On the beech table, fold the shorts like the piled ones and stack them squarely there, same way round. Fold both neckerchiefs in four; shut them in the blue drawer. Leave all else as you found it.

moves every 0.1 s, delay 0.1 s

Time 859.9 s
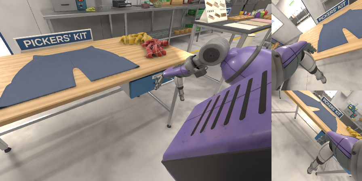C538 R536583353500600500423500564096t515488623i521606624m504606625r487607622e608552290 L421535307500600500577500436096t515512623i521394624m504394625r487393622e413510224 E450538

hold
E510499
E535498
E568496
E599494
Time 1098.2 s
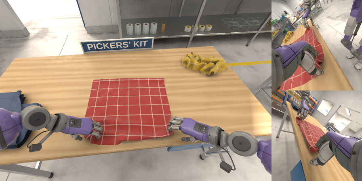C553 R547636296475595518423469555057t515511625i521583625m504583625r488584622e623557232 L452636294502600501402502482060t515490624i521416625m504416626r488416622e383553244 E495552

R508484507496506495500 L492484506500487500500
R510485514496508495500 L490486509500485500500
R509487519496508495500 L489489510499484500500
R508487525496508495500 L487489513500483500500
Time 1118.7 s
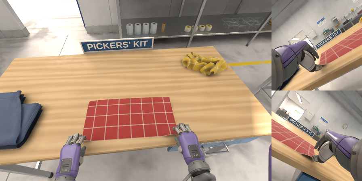C553 R544634295494577564493436577024t515527624i521566625m504566625r488567622e554586178 L448635286493577564507564424025t515473625i521433625m504434625r488433622e391575220 E495552

R501493501498497499500t500489500i500511500m500511500r500511500 L500492501497504501500t500509500i500491500m500490500r500490500
R501488502496495499500t500488500i500512500m500512500r500512500 L500488501496506500500t500512500i500488500m500488500r500488500
R501485503494493499500 L500486501494508500500m500491500
R500482504493491499500 L501483502493510500500
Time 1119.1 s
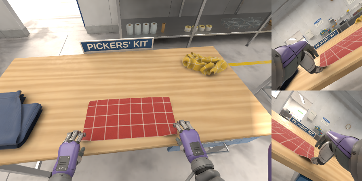C553 R545631296491580560488439579046t515517624i521578625m504578625r488578622e565585179 L448632286497580561502561420044t515483625i521423625m504423625r487422622e388571221 E495552

R499481506492490498500 L502481502492511501500
R498480508491489498500 L503481503491512501500
R497480509490487497500e574472561 L504481504489514501500
R496485510490486497500e562469565 L506484504490515501500
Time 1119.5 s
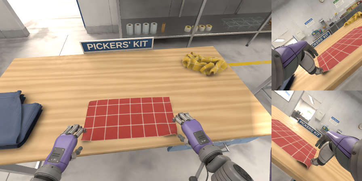C553 R544623298485587548474450583050t515514624i521579625m504579625r488580622e597578193 L450624287505587549487550414050t515486625i521421625m504421625r487420622e382559222 E495552

R495489512491485496500 L507488504491515502500
R493491514493485495500 L508491504492516503500
R490493516495484495500 L510493505493516503500
R487494520495484495500 L514494506495517504500
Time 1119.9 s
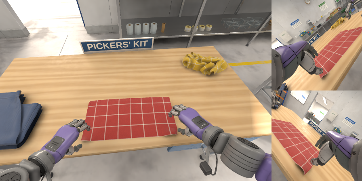C553 R541618302483593534454462580050t515514624i521579625m504579625r488580622e618565220 L453619288511593536466537414050t515486625i521421625m504421625r487420622e378548223 E495552

R486495523495484495500 L517495507495517504500
R484495524495484495500e497496544 L519495507494517504500
R481494526495484495500 L520495508494517504500
R477494528495484496500 L522496508495517504500
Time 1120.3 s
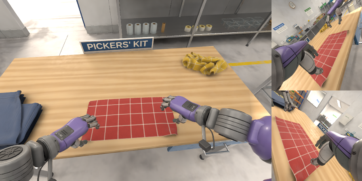C553 R535617312484596523433472569050t515514624i521579625m504579625r488580622e621560242 L460617291513596525443528423050t515486625i521421625m504421625r487420622e378548228 E495552

R476496528495484496500 L523498508494517504500
R475495529496483496500 L525497509494517505500
R475495528496484495500 L525497509494517505500e510501541
R475497526495484495500 L524498508494517504500
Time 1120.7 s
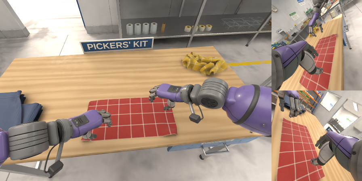C553 R525616323486598513417482553050t515514624i521579625m504579625r488580622e614563260 L471616294511598514424518437050t515486625i521421625m504421625r487420622e381551240 E495552

R475498524495484495500 L523499507494517504500
R474498522496483496500 L524500507495517504500
R474500520497483496500 L524502507496518504500
R474506517499484496500 L522506506497518504500
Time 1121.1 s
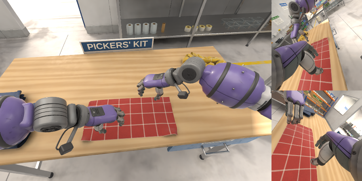C553 R515615332491600503406491533050t515514624i521579625m504579625r488580622e601566277 L480616297508600505410509457050t515486625i521421625m504421625r487420622e387550257 E495552

R473511515500484496500 L522511505498517504500
R472515512500485497500 L521515504499516503500
R474516511500487497500 L519516504500514503500
R478515508500489497500 L516515504500512502500
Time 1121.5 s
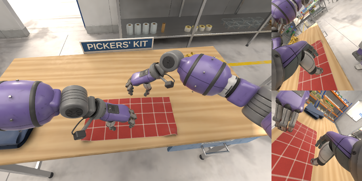C553 R503620338496600500401496511050t515514624i521579625m504579625r488580622e586568288 L489621299503600501402503480050t515486625i521421625m504421625r487420622e396549272 E495552

R481513507500490498500 L514513503499510502500
R485511505500492498500 L511510502500508502500e516500515
R489508503500495499500 L508508501500506501500
R493504502500497499500 L504505501
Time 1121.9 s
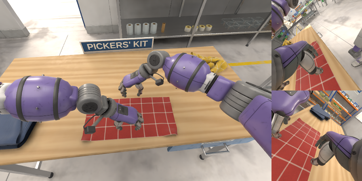C553 R496625341500600500400500497050t515514624i521579625m504579625r488580622e573570293 L494626300500600500400500494050t515486625i521421625m504421625r487420622e404550279 E495552

L501502500500501500500
L500500500
hold
R500501500 L500501500
R500508500 L501507500
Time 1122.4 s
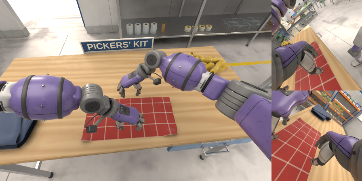C553 R495626341500600500400500495050t515514624i521579625m504579625r488580622e571570295 L495627300500600500400500496050t515486625i521421625m504421625r487420622e406550281 E495552

R499516499 L501515500
R499522499 L501520500
R498523500 L501521501
R498522500 L502520500
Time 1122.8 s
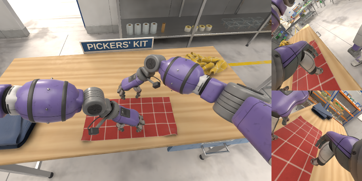C553 R495632341500600500400500495050t515514624i521579625m504579625r488580622e569572294 L495632300500600500400500496050t515486625i521421625m504421625r487420622e407553281 E495552

R499519500 L502517500
R499511500 L501510500
hold
hold
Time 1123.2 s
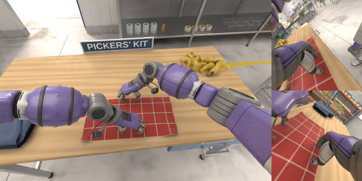C553 R494639341500600499400500495050t515514624i521579625m504579625r488580622e566575292 L496639300500600500400500496050t515486625i521421625m504421625r487420622e410557281 E495552

R500500500
L500501500
R500502500 L500502500
R500503500 L500503500
R500504500 L500503500
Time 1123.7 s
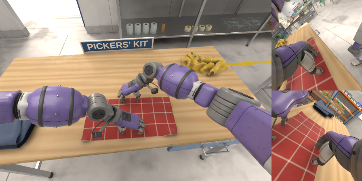C553 R494640341500600500400500495050t515514624i521579625m504579625r488580622e565575292 L496640300500600500400500496050t515486625i521421625m504421625r487420622e410558281 E495552

R500504500 L500504500
R500504500 L500504500
R500504500 L500504500
R500504500 L500503500
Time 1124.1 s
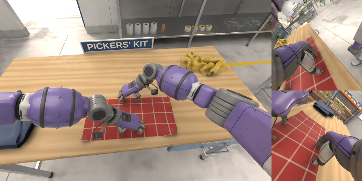C553 R494641341500600500400500495050t515514624i521579625m504579625r488580622e565576292 L496641300500600500400500496050t515486625i521421625m504421625r487420622e410559280 E495552

R500505500 L500504500
L499505500
R501505500500500500500t500501501m500501501 L499504500
Ri500500501
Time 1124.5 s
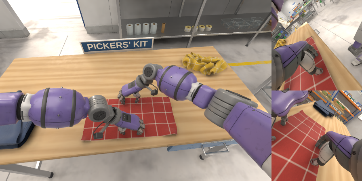C552 R494642342500600500400500495050t515513624i521579625m504578625r488580622e564576292 L496642301500600500400500496050t515486625i521421625m504421625r487420622e410559281 E495552

R501504500
Rm500502501 Lm500499501
hold
Lt500499500
Lt500499499
Rt500503500i500497500m500498501r500497500 Lt500496500i500502501m500502501r500503500
Rt500505499i500495499m500495500r500495500 L499503500t500495500i500505500m500505500r500505500
R501504500i500494500r500495500 Lt500495500r500505500
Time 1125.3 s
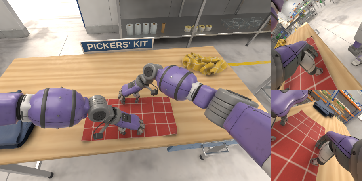C552 R494642342500600500400500496049t515514625i521578626m504578625r488578622e564576292 L496642300500600500400500496048t515485624i521422626m504422625r487422622e410559281 E495552

Rt500505500i500495500m500495500r500495500 Lt500495500i500506500m500505500r500506500
Rt500504500i500495500m500495500r500495500 Li500505500m500505500r500506500
Rt500504500i500494500r500495500 Lt500496500i500505500m500505500r500506500
Rt500505500i500494500m500495500r500495500 L499504500t500496500i500505500m500505500r500506500
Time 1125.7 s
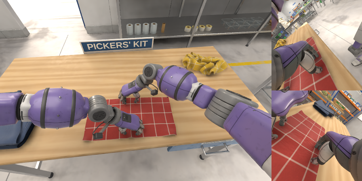C552 R494642342499600500400499496040t515517624i521573626m504573625r488572622e564576292 L496642300500600500400500496039t515481624i521427625m504427625r488428622e410559281 E495552

Ri500494500m500496500r500494500 Lt500495500i500505500m500505500r500506500
Rt500505500i500494500m500496500r500494500 Lt500495500i500505500m500505500r500506500
Rt500505500i500493500m500496500r500494500 Lt500494500i500505500m500505500r500506500
Rt500506500i500493499m500496500r500494500 Lt501494500i500505500m500505500r500506500
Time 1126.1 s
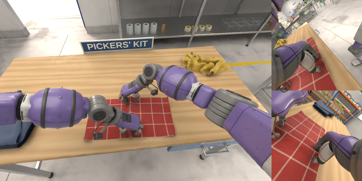C552 R494642342499600500400499496031t515520625i521566626m504567625r488564622e564576292 L496642300500600500400500496030t514478625i521432625m504434625r488437622e410559281 E495552

Rt500506500i500492499m500496500r500494500 Lt501494500i500505500m500505500r500506500
Rt500506499i500493499m500496500r500494500 L499503500t501493500i500505500m500505500r500506500
Rt500506500i500495500m500496500r500494500 Lt500493500i500505500m500505500r500506499
Rt500506500i500495500m500495500r500494500 Lt500493500i500505500m500505500r500506499
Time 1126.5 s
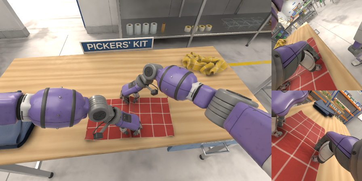C552 R494642342500600500400500496020t515525624i521558625m504562625r488557622e564576292 L496642300500600500400500496018t515472625i521438626m504439625r487444622e410559281 E495552

Rt500506500i500495500r500494500 L499504500t500493499i500506500m500505500r500506500
Rt500501500i500494500m500495500r500494499 Lt501492499i500506500m500506500r500505500
Ri500493499m500495500r500495499 L499504500t501492499i500506499m500506499r500504500
Ri500496499m500495500 Lt500493499i500507499m500506499
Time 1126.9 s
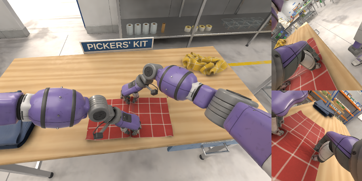C552 R494641342500600500400500496014t515526625i522554626m504556625r488549622e564576292 L496642300500600500400500496007t515467625i521444626m504445626r487451622e410559281 E495552

R501504499i499499499m500495500 Lt500497499i500507499m500506499
Rm500495500 L499503500m500505500
Rm500495500 Li500506499m500505500
Rt500505499i500498499m500499499 Lt502481494i499508496m501503497
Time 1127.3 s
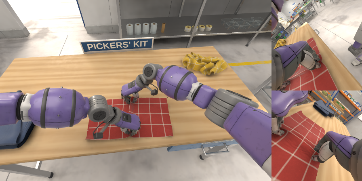C552 R494641341500600500400500496011t515526625i521553626m504551626r488547621e564576292 L496642300500600500400500496002t514467625i521449626m504450626r487453622e410559281 E495552

Rt501520495i499490496m500496497 L498504500t504466486i498516492m501507495
R501505500t503534487i499482492m501492495 Lt506455477i497521488m501511493
Rt505542480i498477488m501489493 Li498522488
Rt505538481i499480490m501489494
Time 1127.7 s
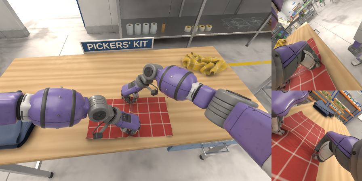C552 R494642341499600500400499496003t515532624i520549624m504550625r488547621e564576292 L496642300500600500400500496000t514465625i520450625m505450625r487452622e410559281 E495552

hold
Rt503536482i498479489m498490495
Ri498478489m497489495
Rt503537481
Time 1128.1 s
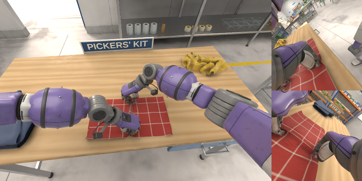C552 R494642342499600500400499496000t517535623i521549625m508549625r488547621e564576292 L496642301500600500400500496000t514464625i521450625m506449625r487452622e410559281 E495552

R501504499i497477488m498488494
Rt504539481i498476488m500488494 L500504499
hold
Rt504539480i497476487m500487493
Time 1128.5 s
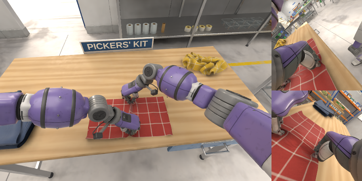C552 R494642342499600500400499496000t517534624i521549625m505548625r488547621e564576292 L496642301500600500400500496000t514464625i521450625m506449625r487452622e410559281 E495552

Rt504540479i497476487
R501505499
hold
L500503500
R501504499
hold
L500504499
hold
R501505499
L499503499
hold
L500504500
R501504499
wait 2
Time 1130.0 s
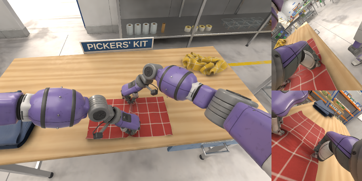C552 R494642342500600500400500496000t517534624i521549625m505547626r488547621e564576292 L496642301500600500400500496000t514464625i521450625m506449625r487452622e410559281 E495552

R501500499 L500499499
R501494499 L499494499
R501487500t504540479 L500487500
R500481501 L500480500
R500476500500500499500 L501475500
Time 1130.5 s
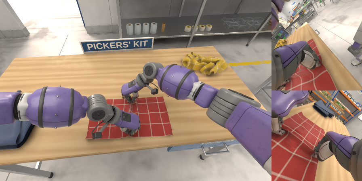C553 R494639341500600500400500495000t517534624i521549625m505547626r488547621e566575292 L496639300500600500400500496000t514464625i521450625m506449625r487452622e409558280 E495552

R500472500 L500473500499499500500
R499470500 L500470500
R500470500 L500469499
R499469499499499501500 L500469499e494482502
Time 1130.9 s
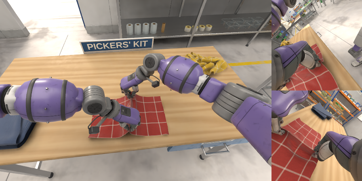C553 R494627341501600500400501496000t517534624i521549625m505547626r488547621e569571294 L496628300500600500400500495000t514464625i521450625m506449625r487452622e406552280 E495552

R499469499 L500469499500499501500e495481503
R499468499499499501500 L499468499e496481502
R498468498500499502500 L499468498499499502500
R496467497500499503500 L498468498499499502500
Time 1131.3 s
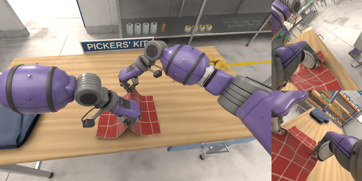C553 R494614341500600500400500494000t517534624i521549625m505547626r488547621e572567296 L496614300499600500400499494000t514464625i521450625m506449625r487453622e404545281 E495552

R495470497499499502500 L497470497499499502500
R494471497499499502500e501488506 L496471497500499502500
R493473497500499502500e501488506 L494473497500499503500
R490476497500499503500 L491475497499499503500
